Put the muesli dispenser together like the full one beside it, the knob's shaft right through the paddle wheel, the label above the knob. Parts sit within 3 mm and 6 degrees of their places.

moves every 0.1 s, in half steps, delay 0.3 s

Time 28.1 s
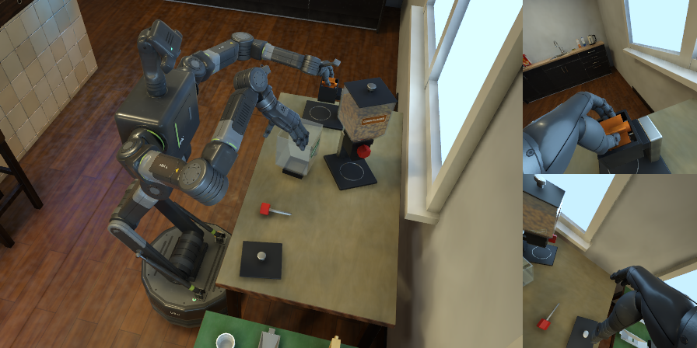C549 R522723483499600500597500476096t515488623i521606624m504606625r487607622l472604602e468703421 L582789647540591508482517403034t515478624i524428625m507430625r490458558l478459553e484748646

L469458491i500502500r500501505l500500503
L446460485r500501503
L426462480r500500502l500500502
L411464475r500500501
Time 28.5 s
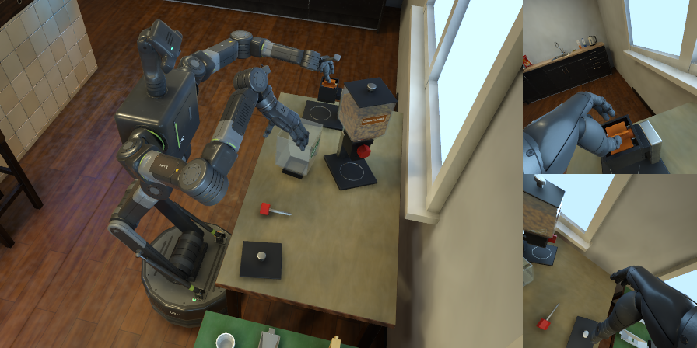C549 R523723483499600500597501476096t515488623i521606624m504606625r487607622l472604602e468703421 L581783647540591508482517403037t515479624i524427625m507427625r490459563l478460557e483747647

L405464474500500500500l501500501
L411466475
L424470480
L446478485
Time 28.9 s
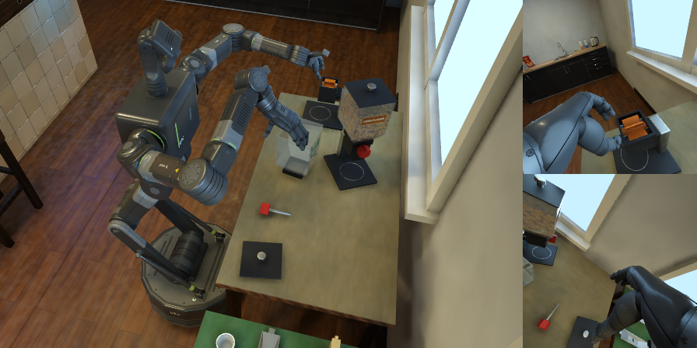C549 R522723483499600500597501476096t515488623i521606624m504606625r487607622l472604602e468703421 L567776643541591509482517403036t515479624i524428625m507427625r490460566l478461559e475742652

L463486490
L483494494
L493496496
hold
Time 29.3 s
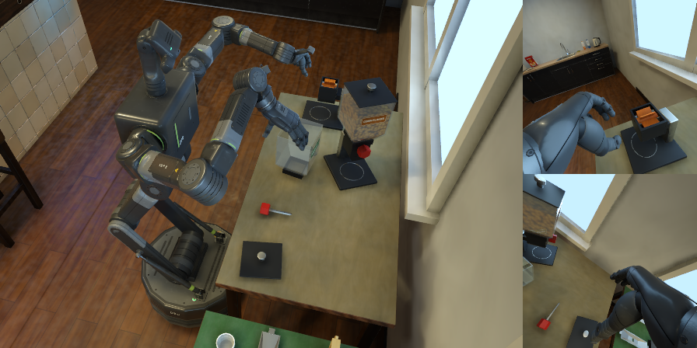C549 R522723483499600500597500476096t515488623i521606624m504606625r487607622l472604602e468703421 L553771640541591509482517403036t515479624i524428625m507427625r490460566l479461559e466736656

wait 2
B499496494
B498489483
B496480470
B494472458
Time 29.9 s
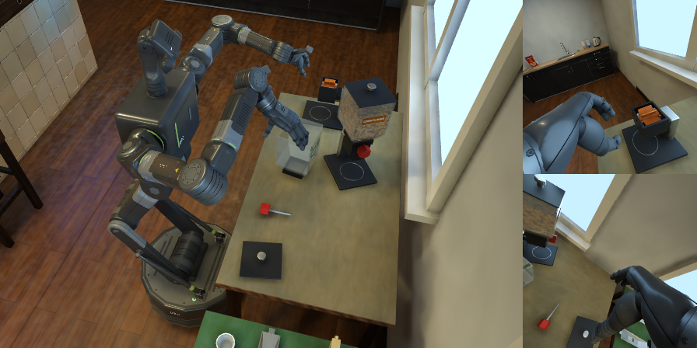C549 R522723483499600500597500476096t515488623i521606624m504606625r487607622l472604602e468703421 L552770639540591508482517403036t515479624i524428625m507427625r490460566l479461559e464736657

B492464447
B491458438
B490453430
B488450425
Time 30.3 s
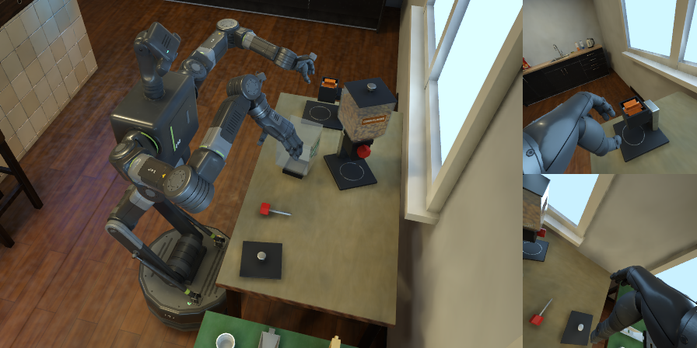C549 R516723470499600499595501469096t515488623i521606624m504606625r487607622l472604602e457703410 L557771624541591505474517405036t515479624i524428625m507427625r490460566l479461559e471736647

B487447420
B487445419
B487445418
B487447421
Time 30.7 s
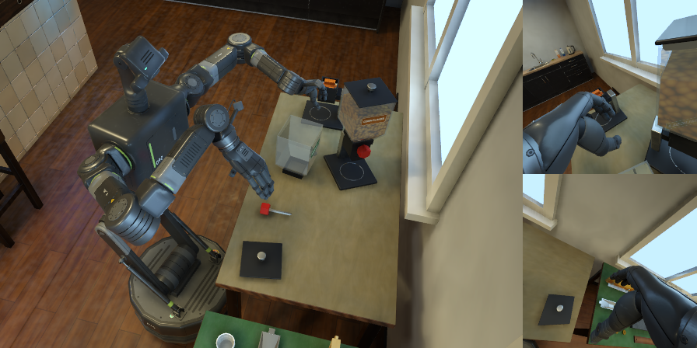C549 R491723431499600500586501449096t515488623i521606624m504606625r487607622l472604602e415703385 L565771572541591496454517413036t515479624i524428625m507427625r490460566l479461559e487736610

B488450424
B489454431
B490459438
B492465448
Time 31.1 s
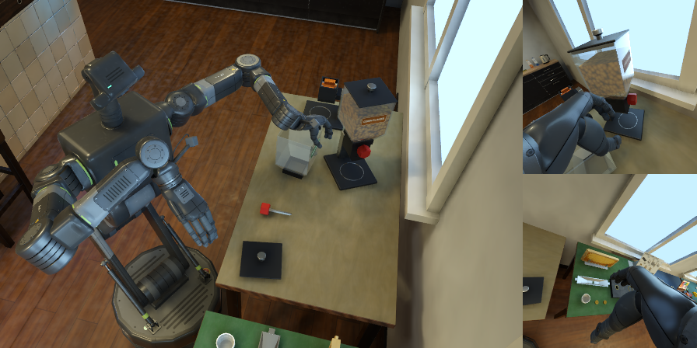C549 R460723401499600500574501432096t515488623i521606624m504606625r487607622l472604602e382703373 L561770524539591488437517424036t515479624i524428625m507427625r490460566l479461559e493736582

B494472458
B496479469
B498489483
hold
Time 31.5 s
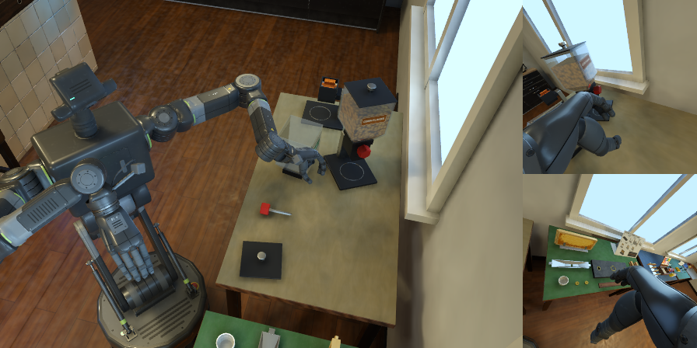C549 R428723381500600500560500420096t515488623i521606624m504606625r487607622l472604602e347702367 L550770483537591481425517437036t515479624i524428625m507427625r490460566l479461559e493736553

hold
hold
hold
hold
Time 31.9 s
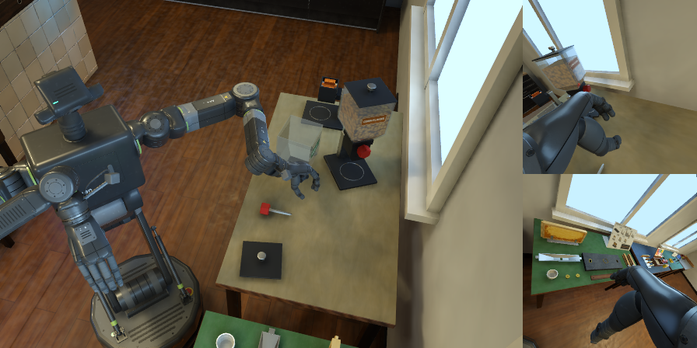C549 R416723375500600500555500417096t515488623i521606624m504606625r487607622l472604602e335703366 L544770470536591479421518441036t515479624i524428625m507427625r490460566l479461559e492736543

hold
L491506506497496504500t500504500i500495500m500496500
R500498502 L486520518496492509500t500508500i500492500m500492500
L479536530493488515500
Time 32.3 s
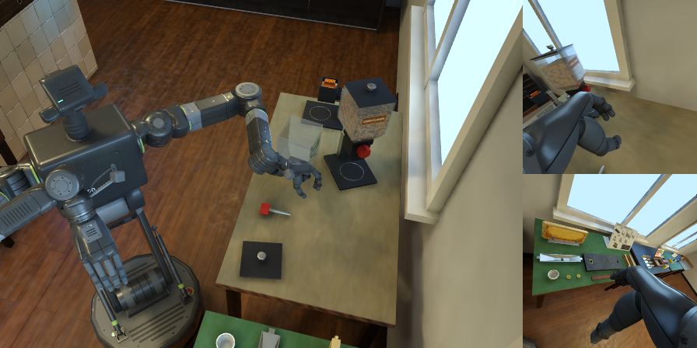C549 R418723376499600500556500417096t515488623i521606624m504606625r487607622l472604602e335703366 L546771471535591479421517441036t515479624i524428625m507427625r490460566l479461559e492736543

L469548539490484520500
L461560547487480524500
L454566552486478528500
L454570556488476530500
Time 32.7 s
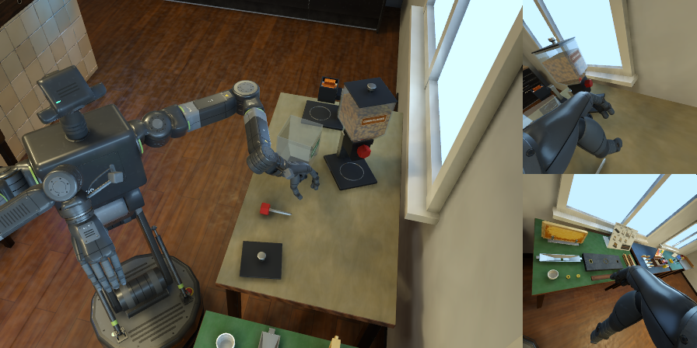C549 R418723376499600500556500417096t515488623i521606624m504606625r487607622l472604602e336702367 L543774474532592478423511437049t515485625i524421625m507421625r490460566l479461559e491734545

L456568554486476530500
L458570554486476530500
L456570554486476530500
L456570554486476530500
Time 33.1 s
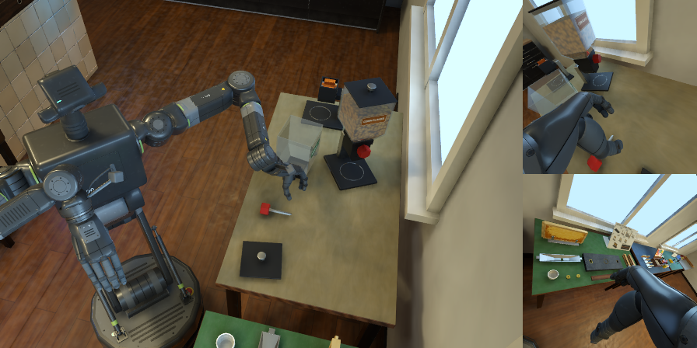C549 R417723376499600500556500417096t515488623i521606624m504606625r487607622l472604602e336702366 L535788483518594473433492426052t515487624i524420625m507419625r490460566l479461559e486729552

L456568554486478530500
L456570556486478530500
L456570554488478530500
L461564551488478526500e485494515
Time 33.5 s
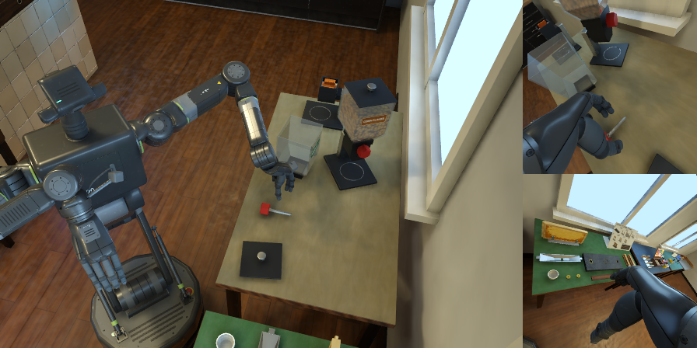C549 R417723376499600500556500417096t515488623i521606624m504606625r487607622l472604602e336702366 L526802494505594465449472418052t515487624i524420625m507419625r490460566l479461559e481724558

R498500498 L464556544489482522500
L475540532492486517500
L482524519496490511500
L490510508
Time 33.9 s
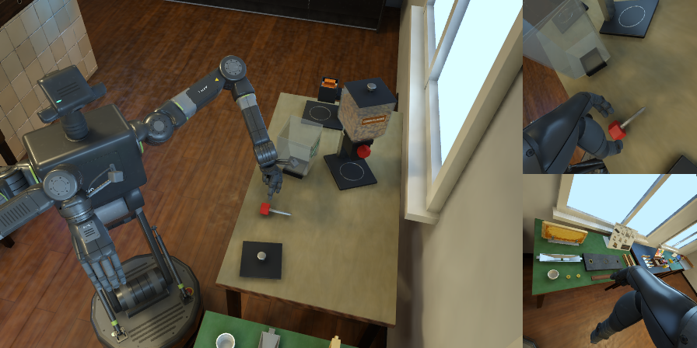C549 R417723376500600500556500417096t515488623i521606624m504606625r487607622l472604602e336702366 L517816504493590456469456416052t515487624i524420625m507419625r490460566l479461559e477721561

hold
hold
hold
hold
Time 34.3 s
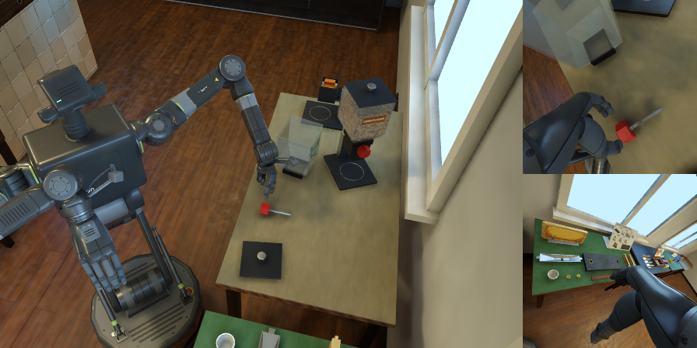C549 R417723376499600500556500417096t515488623i521606624m504606625r487607622l472604602e336703366 L513822509489587452480450416052t515487624i524420625m507419625r490460566l479461559e476720562

hold
L501500496
hold
hold
L498498500
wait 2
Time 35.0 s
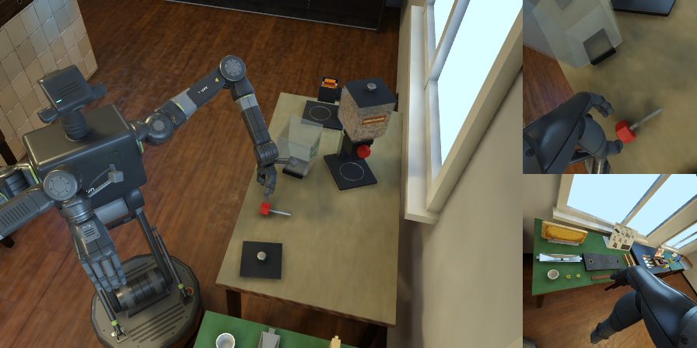C549 R417723376499600500556500417096t515488623i521606624m504606625r487607622l472604602e336703366 L513822509489587452479450416052t515487624i524420625m507419625r490460566l479461559e477721561

L497510493500500502500
L495524485
L491542476
L492550470t500496500i500503500m500503500
L493544474t500494500i500505500m500505500
L494530480t500494500
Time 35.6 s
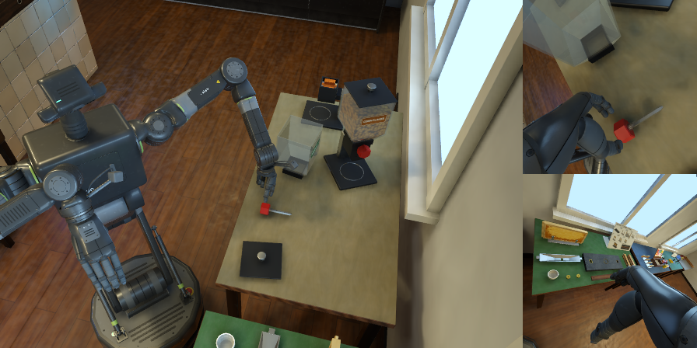C549 R417723376500600500556500417096t515488623i521606624m504606625r487607622l472604602e336703366 L513825507488587452480450416052t515487624i524420625m507419625r490460566l479461559e478722560

L496514491t500495500i500505500m500505500
Lt500496500i500505500m500505500
Lt500501500i500501500
Lt501494499i500502500m500502500
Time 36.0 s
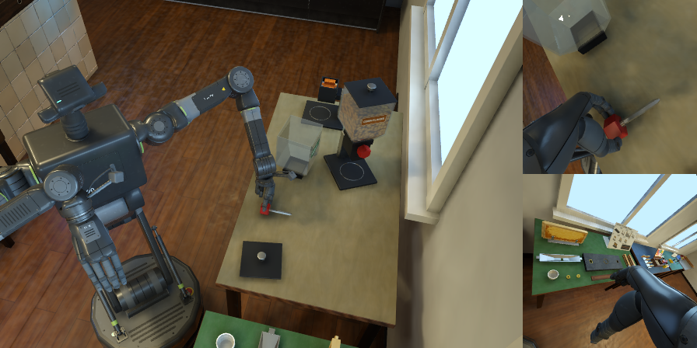C549 R418723376499600500556500417096t515488623i521606624m504606625r487607622l472604602e336703366 L512834503488587452480450416043t515482625i524424625m507424625r490460566l479461559e483727556

Lt502482496i499507499m499506498r500500498l500500498
Lt502472492i499512497m499510496r500500497
Lt502471492i498513497m499512496l501500497
L498496500t502471492i498515497m500514496r500500497
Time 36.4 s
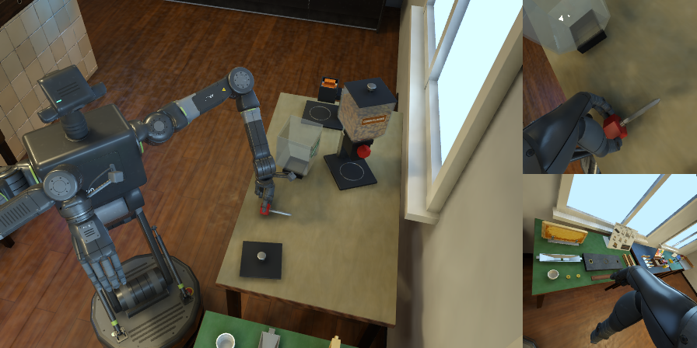C549 R417723376499600500556500417096t515488623i521606624m504606625r487607622l472604602e336703366 L512834503488587452480450416041t515482625i524426625m507426625r490460566l479461559e483728555

L498484500r500500497l501499498
L498468500l500500498
L502444500r500500497l500500498
L506424501i499515496l500500498
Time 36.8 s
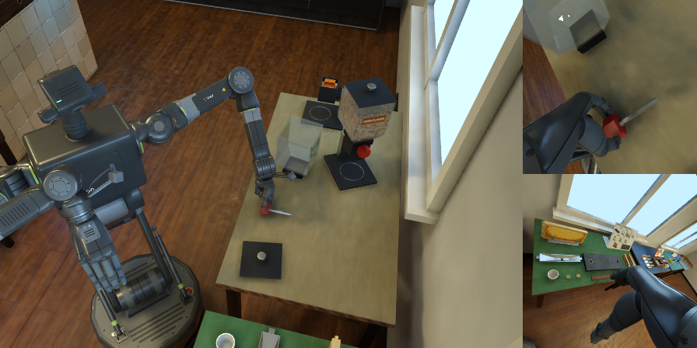C549 R417723376499600500556500417096t515488623i521606624m504606625r487607622l472604602e336703366 L512834503488587452480450416038t515479624i523426625m506426625r490460563l479461556e483728555

L512404501
L514394501r500499497l500499498
L516390503e463480531
L516392503
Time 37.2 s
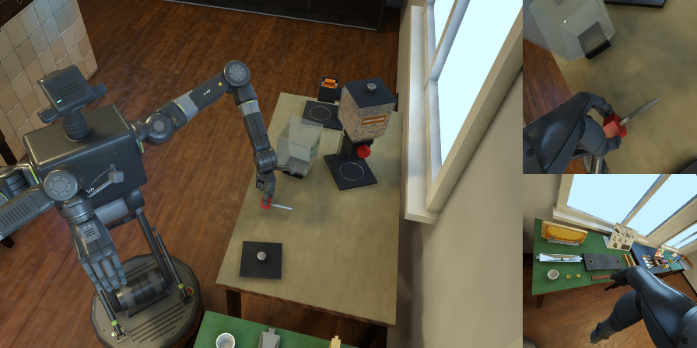C549 R417723376499600500556500417096t515488623i521606624m504606625r487607622l472604602e336703366 L513822503488587452480450416038t515479624i524427625m507426625r490460560l479460554e480724558

L516392503r500499499l500499499
L516392503
L516390503
L516390501r499499499l500499499
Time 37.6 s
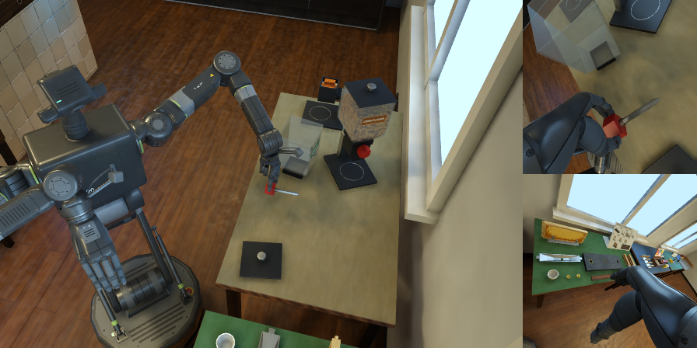C549 R417723376499600500556500417096t515488623i521606624m504606625r487607622l472604602e336703366 L516801504488587452480450416038t515479624i524427625m507426625r490459557l478459552e473719564

L516390501
L514394501e502504500
L514404503
L512418502
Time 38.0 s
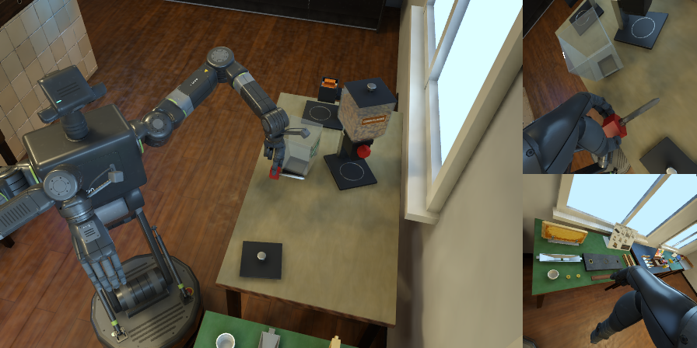C549 R417723376499600500556500417096t515488623i521606624m504606625r487607622l472604602e336703366 L519780505488587452480450416038t515479624i524427625m507426625r490458556l478458551e470717566

L508440502
L504460499e503490495
L500480498
L500490498
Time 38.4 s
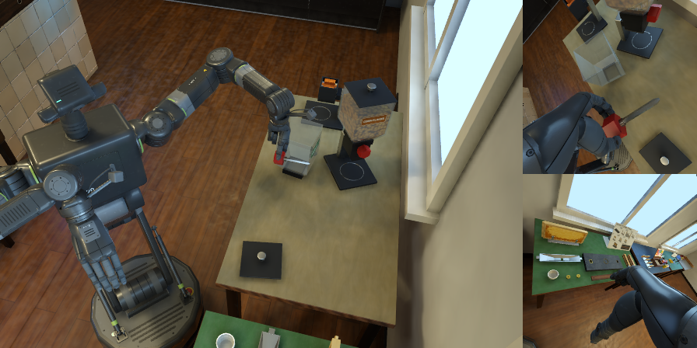C549 R417723376499600500556500417096t515488623i521606624m504606625r487607622l472604602e336702366 L522762506488587452480450416038t515479624i524427625m507426625r490458556l478458551e470717566

hold
hold
hold
B498502500
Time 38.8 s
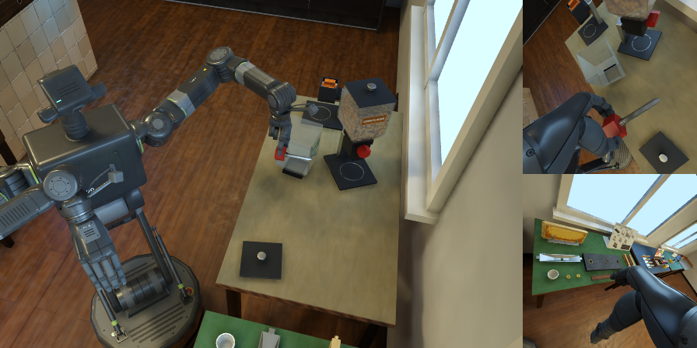C549 R417723376499600500556500417096t515488623i521606624m504606625r487607622l472604602e335702366 L523759506488587452480450416038t515479624i524427625m507426625r490458556l478458551e471716565

B493508500
B485516500
B477525500
B470532501
B463539501
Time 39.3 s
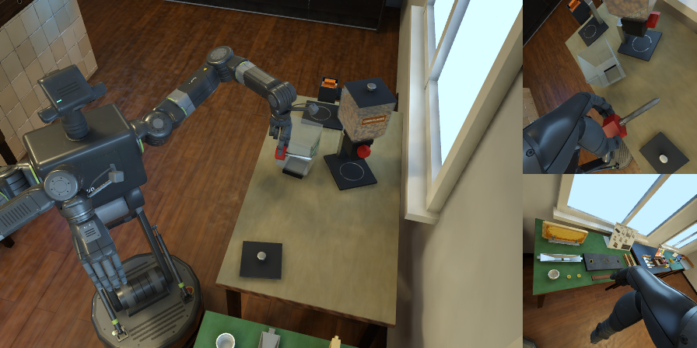C549 R418723377500600501556501417096t515488623i521606624m504606625r487607622l472604602e336702368 L523758507488587452480451415038t515479624i524427625m507426625r490458556l478458551e471716566

B458544501
B455548500
B454550500
B452551500
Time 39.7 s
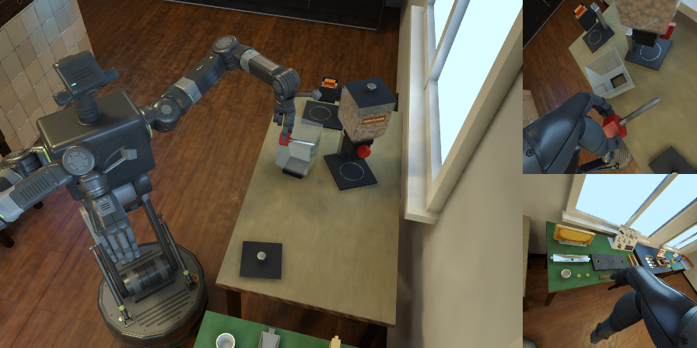C549 R422723397500600500556500417096t515488623i521606624m504606625r487607622l472604602e340702384 L527759527488587452480450416038t515479624i524427625m507426625r490458556l478458551e475715583

B453550501
B454549501
B459544501
B463539500
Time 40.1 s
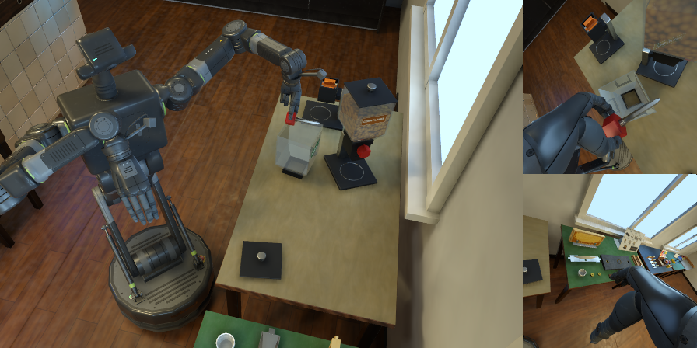C549 R429723425499600500556500417096t515488623i521606624m504606625r487607622l472604602e347702411 L534759555488587452480450416038t515479624i524427625m507426625r490458556l478458551e481716610

B469533500
B476526500
L498498491 B484517500
B492508500
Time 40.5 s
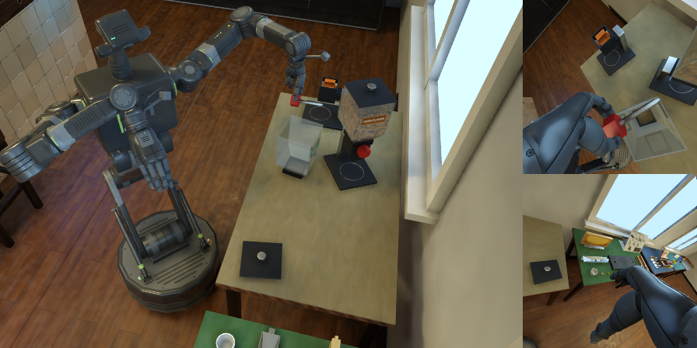C549 R435722450499600500556500417096t515488623i521606624m504606625r487607622l472604602e352703436 L539759580488586451480450416038t515479624i524427625m507426625r490458556l478458551e487716635

hold
hold
hold
hold
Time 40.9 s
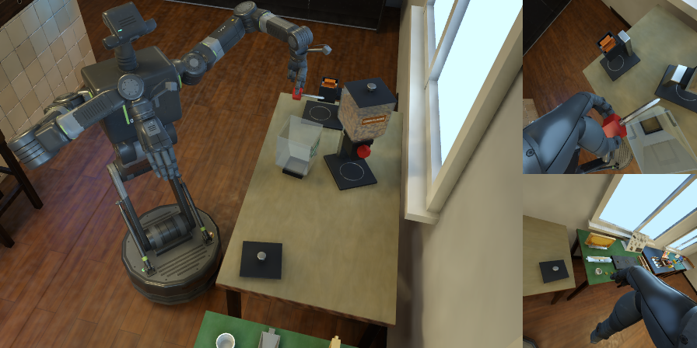C549 R437723458499600500556500417096t515488623i521606624m504606625r487607622l472604602e354703447 L541759588488587451480450416038t515479624i524427625m507426625r490458556l478458551e490716646

hold
hold
hold
hold
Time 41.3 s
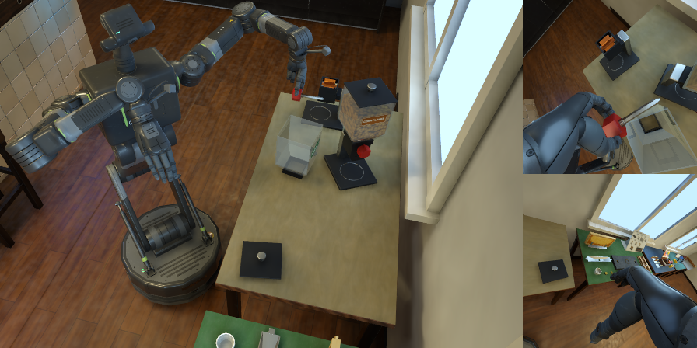C549 R436723456500600500556500417096t515488623i521606624m504606625r487607622l472604602e354703447 L541759586488587452480450416038t515479624i524427625m507426625r490458556l478458551e489716646

R497500495 L496492509e489484504
L499486526502500498500e476468507
L499484555506500499500
L498488575509500498500t504472492m499514495r500499500
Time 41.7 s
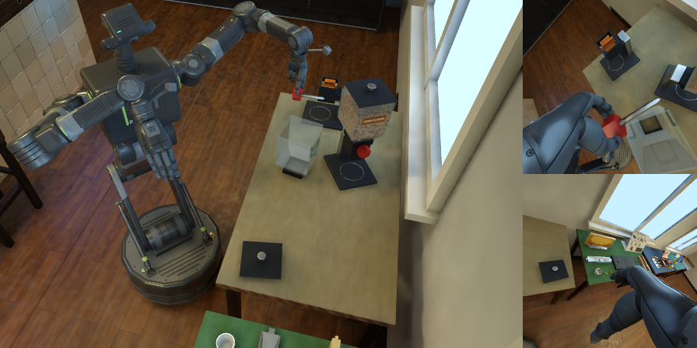C549 R436723457499600500556500417096t515488623i521606624m504606625r487607622l472604602e355702447 L541759587488587451480450416038t515479624i524427625m507426625r490458556l478458551e489716646

L499504592509500498500
L500522598511500496500
L497536600511500496500
L497544600511500496500
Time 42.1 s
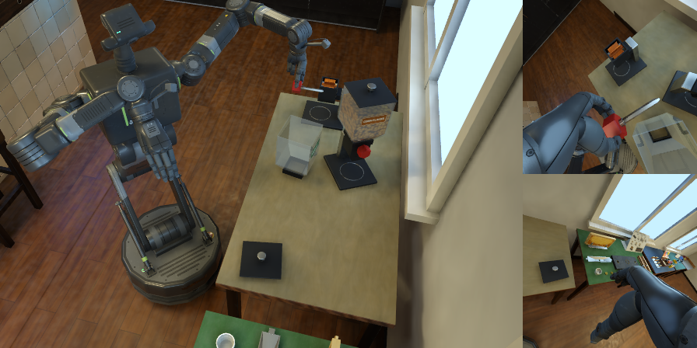C549 R437723457499600500556500417096t515488623i521606624m504606625r487607622l472604602e355703447 L541757599489589455480454414038t515479624i524427625m507427625r490457556l478458551e483710649

L498546596511500498500
L498546596511500498500
L500546596511500496500
L500548596511500496500
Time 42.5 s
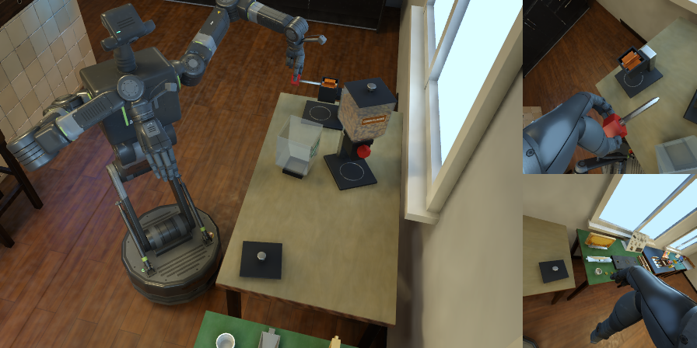C549 R436723457500600500556500417096t515488623i521606624m504606625r487607622l472604602e355702447 L541765619491591461479460411038t516479624i524427625m506427625r490457556l478458551e472708654

L499552592511500496500t502472492
L498560585513500497500
L498568575511500496500
L499570561511500498500e500524508
